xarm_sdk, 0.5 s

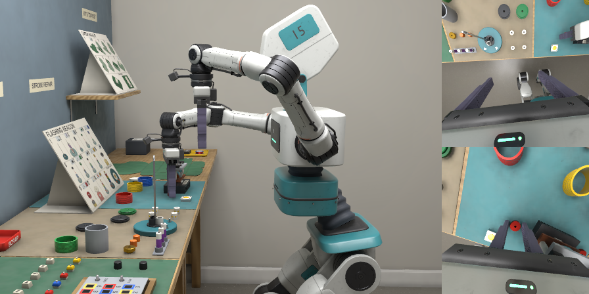R 503 -80 16, 0 0 -100, 14 -99 0, 36. L 396 193 242, 0 0 -100, 0 -100 0, 128. Base. Camera 414 1798 476, -5 -99 -15, -100 5 0
right.set_servo_cartesian([502.7, -80.2, 16.1, -179.9, 0.2, 8.1])
right.set_gripper_position(242)
left.set_servo_cartesian([396.5, 192.7, 242.3, 180.0, 0.0, 0.1])
left.set_gripper_position(850)
base.move(0.0, 0.0, 0.0)

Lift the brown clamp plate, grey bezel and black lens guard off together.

right.set_servo_cartesian([502.7, -80.4, 47.4, -179.9, 0.2, 8.2])
right.set_gripper_position(274)
left.set_servo_cartesian([396.6, 192.7, 242.3, 180.0, 0.0, 0.1])
